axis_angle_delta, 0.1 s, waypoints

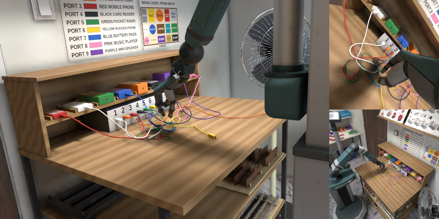R 109 616 852, 7 2 -100, 1 100 2, 6, tips 15 32 124, 15 62 125, 6 44 74. Base. Camera -647 7 1117, 75 61 -25, 61 -79 -8

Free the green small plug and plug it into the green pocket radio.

position: -0.5 -1.2 -0.7; rotation: 0.03 -0.55 0.84 4.5; gripper: 0.0; thumb: 0.1 0.6 -0.2; index: 0.1 -0.5 -0.2; middle: 0.0 0.0 -0.2
base: 0.0 0.0 0.0
